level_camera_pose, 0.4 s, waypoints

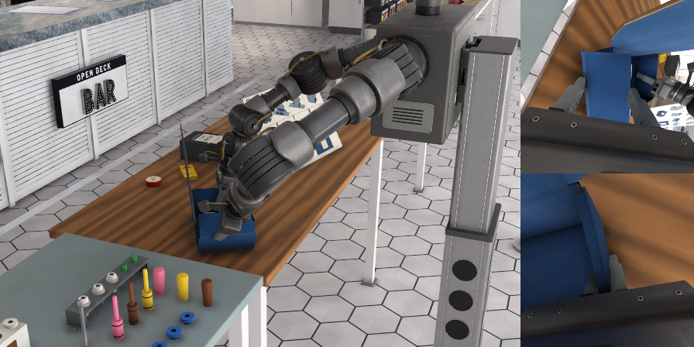R -142 898 1898, -33 94 -5, -15 0 99, 10. L -111 822 1628, -35 66 66, 13 -66 74, 68. Base. Camera 924, 0 39 92, 100 1 0
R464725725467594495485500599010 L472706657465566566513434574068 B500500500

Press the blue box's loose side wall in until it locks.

R464726724466594495485500599000 L474708670465573559509441580068
